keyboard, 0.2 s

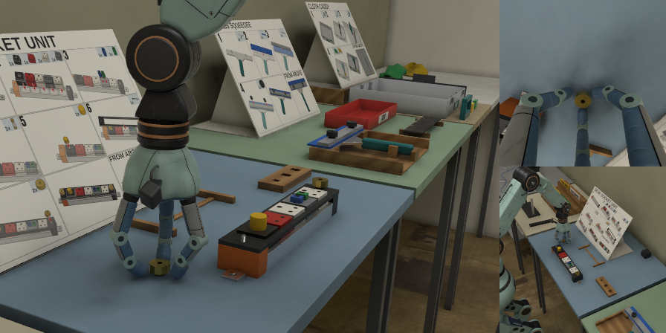R -91 329 735, 0 100 0, -86 0 51, 36, tips 0 -26 146, 22 13 147, -23 13 147. Base. Camera 1145, 2 26 96, 100 -6 0

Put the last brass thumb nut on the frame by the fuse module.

> x11 thumb 0 2 0 index -2 -1 0 middle 2 -1 0
